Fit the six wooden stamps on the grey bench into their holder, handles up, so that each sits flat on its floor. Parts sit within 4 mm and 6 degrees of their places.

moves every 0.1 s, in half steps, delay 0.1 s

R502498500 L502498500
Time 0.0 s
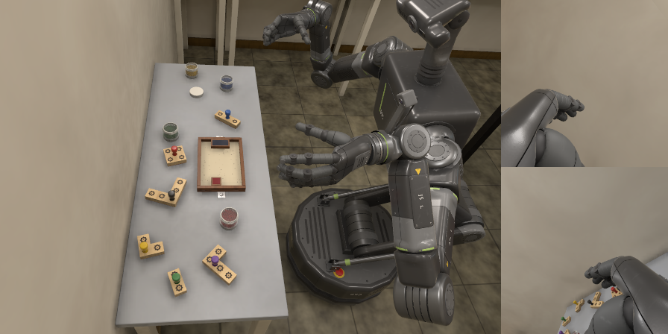C551 R542638483493505400400497506096t515488623i521606624m504606625r487607622l472604602e599708544 L533615356406512533535516592096t515512623i521394624m504394625r487393622l472396602e603664307

Lm500502500
Li498500500m500519499r500511501l500502501
Li496500500m500544485r500542494l502524507
Li495500500m502554462r502563467l506554496
Lm502540457r503549448l507560468
Li498500500m502516470r502522458l505537455
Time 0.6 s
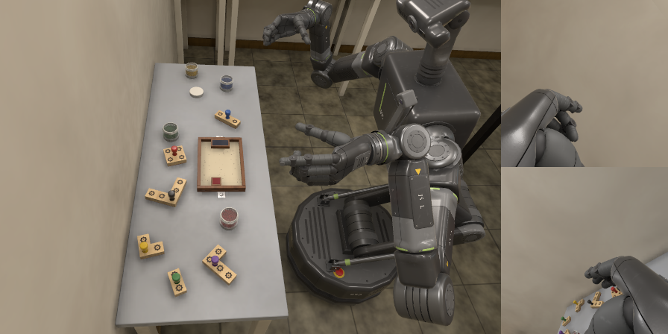C551 R542638483493506400400498506096t515488623i521606624m504606625r487607622l472604602e599708545 L533615356406512533535516592073t515512623i516396624m506453590r489457589l477452596e603664307

Lr501503481l501510466
Lm500501494l500500486
Lm500500496r500500498l500498495
L496504498500502500500m500500497r500499496l501499497
L489514491500506498500
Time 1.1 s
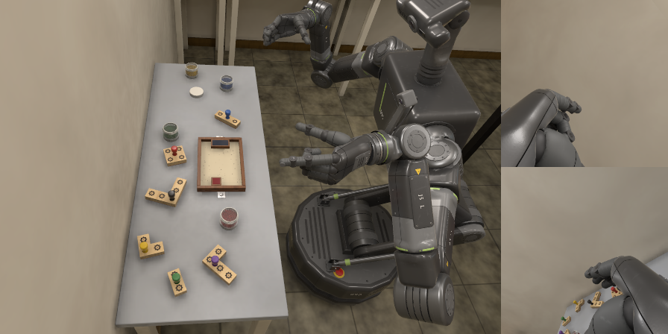C551 R542638483493506400400498506096t515488623i521606624m504606625r487607622l472604602e599708545 L532615356407512533535516592072t515512623i515394624m506456575r490460569l479461561e604665307

L478526484499512494500t500495501i500504501l500500499e545524489
L470538477499518492500r500500499e538552500
L463546472497520490500t500495501i500504501e529568507
L457558465497524488500t500492501i500508501e527580515
L448568458496530485500t500488500i500513500
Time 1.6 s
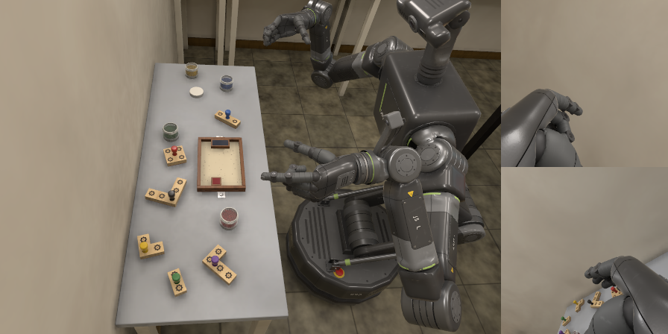C551 R542638483493506400400498506096t515488623i521606624m504606625r487607622l472604602e599708545 L525625351413519546549514586061t515505624i515401625m506456575r490460566l479461560e612676307

L445582454496534485500t500488500i500512500
L443586452494534485500t500490500i500511500
L447588454494536483500t500495500i500506500
L450588456492536483500t500495500
L454588459490536485500t500490499i500509499m500500499r500500499l500500499
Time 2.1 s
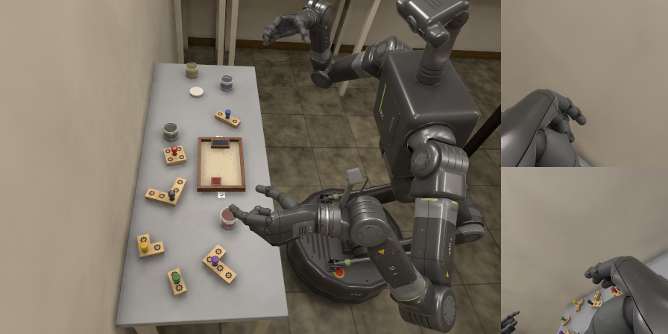C551 R542638483493506400400498506096t515488623i521606624m504606625r487607622l472604602e599708545 L512646341434532568573509567039t515491625i516417625m506456575r490460566l479461560e619687310

L458590461490536485500t499500500i500501500m500500499l501500500
L461588466489536487500t500501500m500501500
L465588468487538487500t500503500m500500501
L469588472485538488500
L473590473485538488500
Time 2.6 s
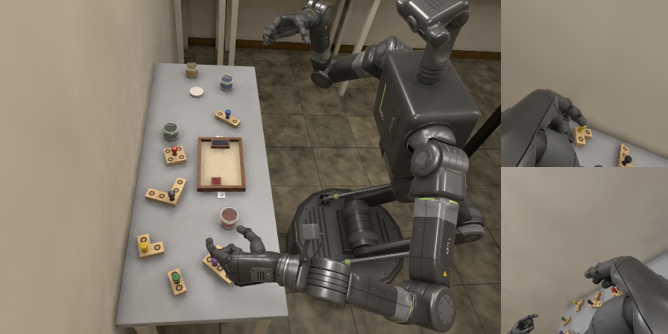C551 R542638483493506400400498506096t515488623i521606624m504606625r487607622l472604602e599708545 L504669332461545580591505541036t515489624i515418625m506456575r490460566l479461560e614686311

L480586478485534488500
L486578482487532491500
L491562489489526493500
L494544495492518495500
L500522500494508497500
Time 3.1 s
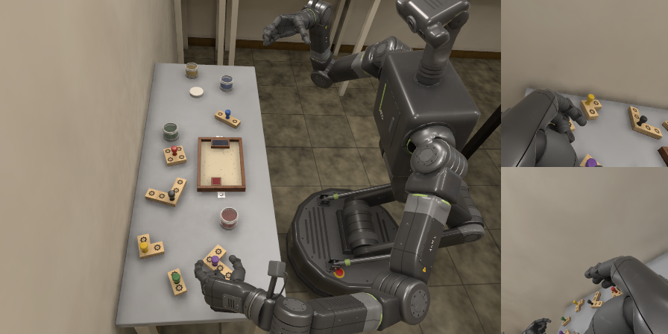C551 R542638483493506400400498506096t515488623i521606624m504606625r487607622l472604602e599708545 L501687329485554583598500518036t515489624i515418625m506456575r490460566l479461560e602687315

L502508500
hold
hold
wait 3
L502494502
L504494502
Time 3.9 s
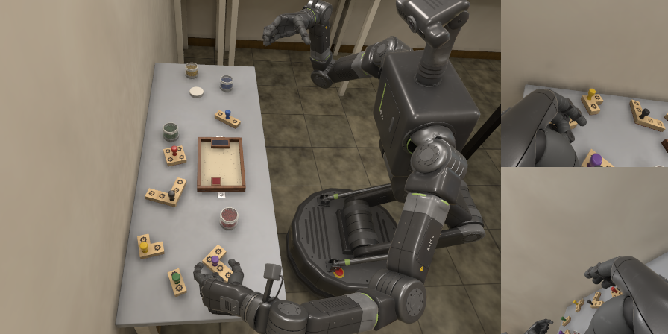C551 R542638483493506400400498506096t515488623i521606624m504606625r487607622l472604602e599708545 L501688328486556582599500517036t515489624i515418625m506456575r490460566l479461560e602687315

hold
hold
hold
L501508508
L498522516t500496500i500503500
L497540528t500494500i500505500
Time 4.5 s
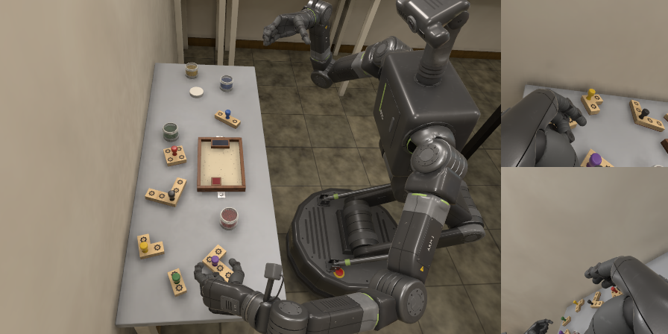C551 R542638483493506400400498506096t515488623i521606624m504606625r487607622l472604602e599708545 L501689329486556582599500517036t515489624i515418625m506456575r490460566l479461560e602688316

L497548532
L499550532t500496500i500505500
L499540526t500494500i500505500
L500526518498500500500t500497500i500505500
L501516512t500496500i500505500
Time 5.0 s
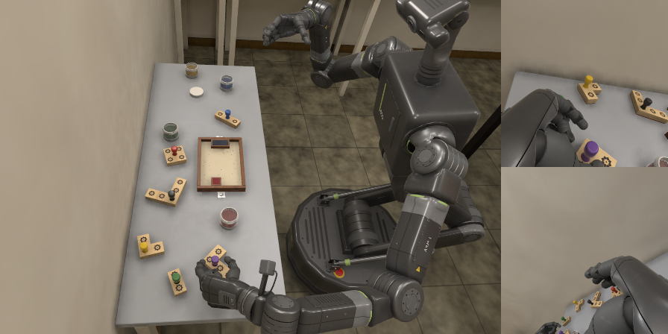C551 R542638483493506400400498506096t515488623i521606624m504606625r487607622l472604602e599708545 L500700335486556582599500517024t515480624i516426625m506456575r490460566l479461560e604694318

L501506506t500496500i500504500
Li499503500
Li500503500m500500499
Lt500494499i500508499m500500497r500500498l500500498
Lt500496500i500505500m500500499r500500501l499500500
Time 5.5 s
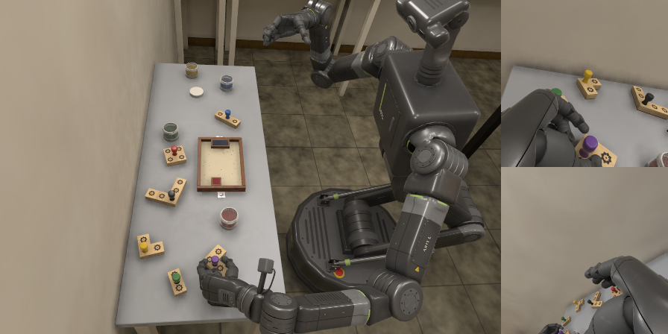C551 R542638483493506400400498506096t515488623i521606624m504606625r487607622l472604602e599708545 L500702336486556581599500517017t515476624i515432625m506456574r490460566l479461560e604694318

Lt500497500i500504500m500500501r500500501
Lt500497500i500504500l500500501
Lt499497500i500505500
Lt499496500i500505500
Lt500496500i500499500
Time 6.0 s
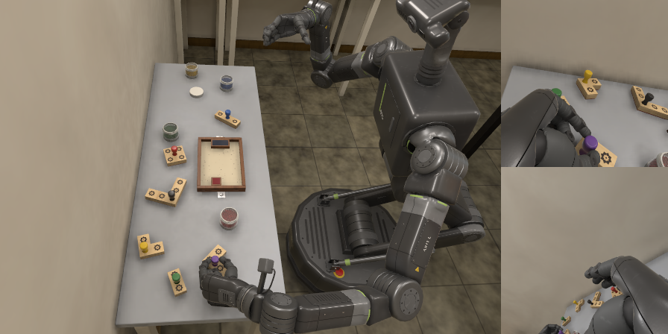C551 R542638483493506400400498506096t515488623i521606624m504606625r487607622l472604602e599708545 L500702336486556581599500517008t515470624i516439626m506456574r490460566l479461560e604694318

Lt501497499i501504498
Lt501492498i502510497m500500497r500500498l500500498
Lt501488496i502515495r500500497l501500497
L502496502t501487496m500500497r500500497
L502490502t501486496m500500497r500500497l501499497
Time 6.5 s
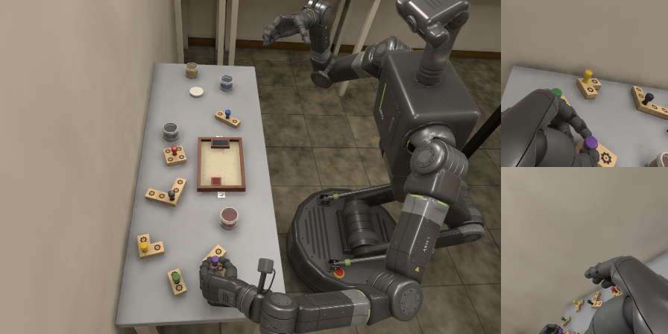C551 R542638483493506400400498506096t515488623i521606624m504606625r487607622l472604602e599708545 L500702336486556581599500517005t515469624i516441625m506456571r490460563l479461557e604694318

L502480502m500500497r500500497
L502466500m500500497r500500497l500500498
L502456500m500500497r500500497l500500498
L502450500
L502452502m500500497r500499497l500499498
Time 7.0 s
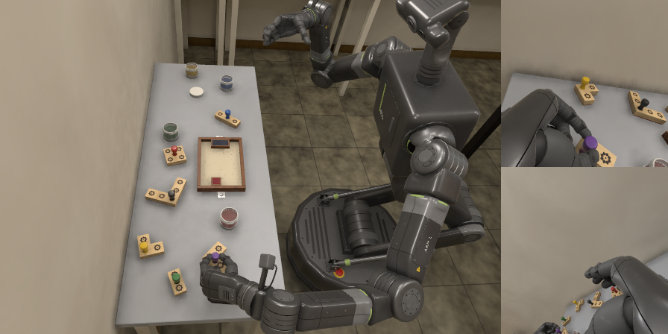C551 R542638483493506400400498506096t515488623i521606624m504606625r487607622l472604602e599708545 L500694336486556581599500517006t515469624i516441625m506456567r490460559l479460553e603692317

L502466502
Lm500500497l500499498
Lr499499499
hold
hold
L500490518500498500500m500499499r500498499
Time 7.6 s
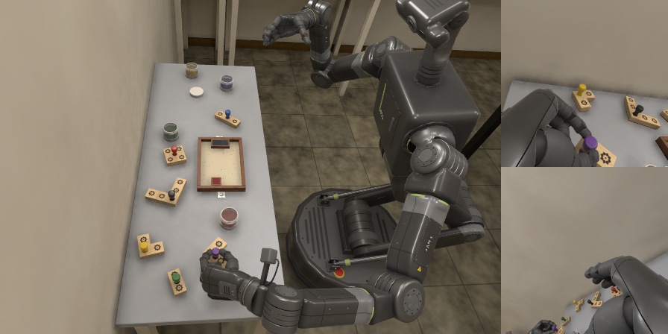C551 R542638483493506400400498506096t515488623i521606624m504606625r487607622l472604602e599708545 L500691336486556581599500517006t515469624i516441625m506456564r490459557l478459551e603690316

L500484538500492500500
L498482572500484500500
L497486600500478500500
L495490620500474500500
L495494622502472500500
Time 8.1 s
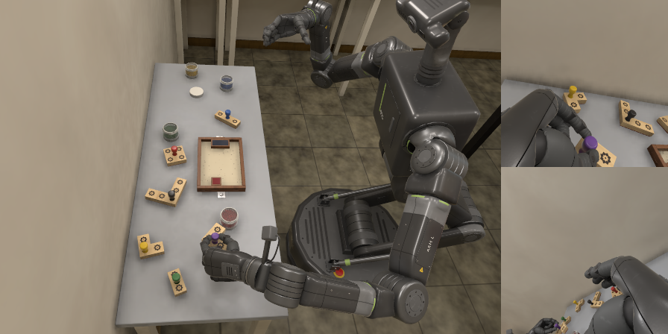C551 R543638483493506400400498506096t515488623i521606624m504606625r487607622l472604602e599708545 L499688351478557579596500527006t515469624i516441625m506455563r490457556l478459551e606692316

L495498624502472500500
L495498624502472500500
L495498624502472500500
L495500624502472500500
L493502620500472500500
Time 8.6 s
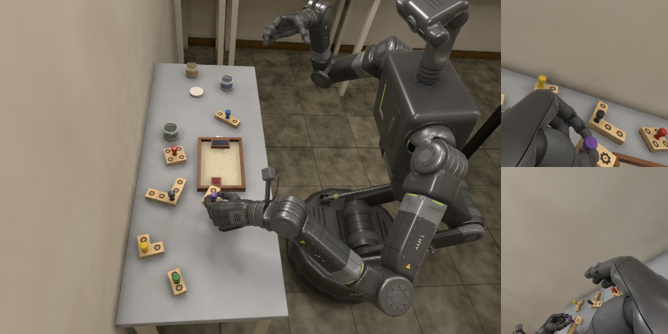C551 R542638483493506400400498506096t515488623i521606624m504606625r487607622l472604602e599708545 L496688380460556573587499548006t515469624i516441625m506455563r490457556l478459551e598701327

L493504622500472500500
L493506620500472500500
L495506624500472500500
L493506622500472502500
L494508616500472502500
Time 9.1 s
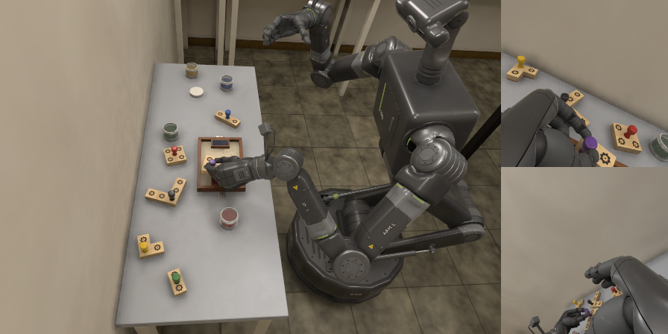C551 R542638483493506400400498506096t515488623i521606624m504606625r487607622l472604602e599708545 L494690409445556562574499567006t515469624i516441625m506455563r490457556l478459551e583712355

L495510600500476500500e467510605
L497508580500480500500e470494573
L498510552500486500500e476488538
L501510530e484490514
L501506512t503486496i502513496e492494503
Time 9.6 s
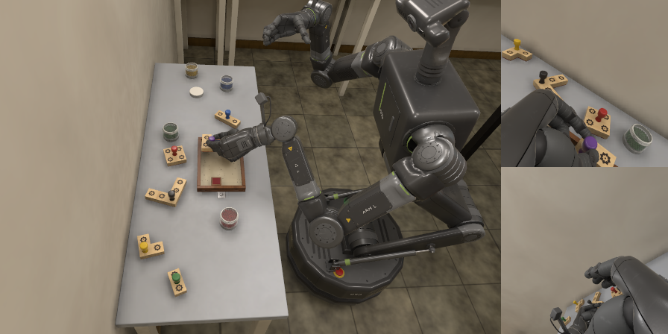C551 R542638483493505400400498506096t515488623i521606624m504606625r487607622l472604602e599708545 L492693429435555552562499578006t515469624i516441625m506455563r490457556l478459551e576712371

Le496496500
hold
hold
hold
hold
